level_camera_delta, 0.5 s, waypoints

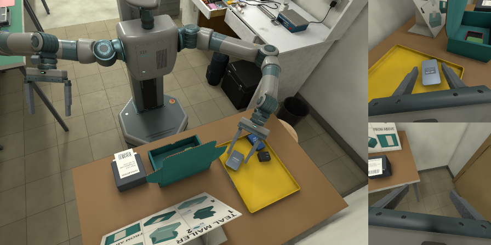R -483 698 510, -2 73 -68, -100 -1 2, 128. L 296 847 417, -41 64 -64, -84 0 54, 72. Base. Camera 897, 5 82 57, 100 -7 0

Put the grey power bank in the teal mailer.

R500500500500500500500 L495526492500499500499 B500500500
